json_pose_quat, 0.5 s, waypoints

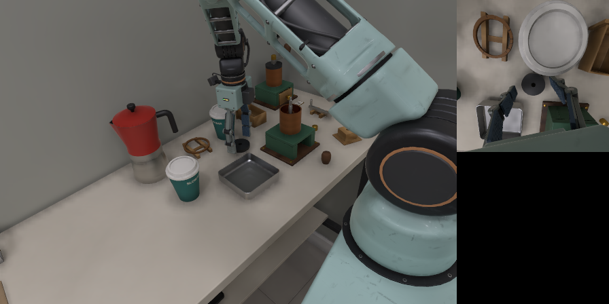R 493 -252 35, 0 1 -100, 14 -99 -1, 84. Base. Camera 29 334 543, 53 -61 -59, -80 -60 -10
{"arm": {"position": [0.493, -0.252, 0.035], "rotation": [0.003, -0.998, -0.068, 0.001], "gripper": 0.084}, "base": [0.000, 0.000, 0.000]}

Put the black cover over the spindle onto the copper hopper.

{"arm": {"position": [0.493, -0.252, 0.029], "rotation": [0.003, -0.998, -0.068, 0.000], "gripper": 0.044}}
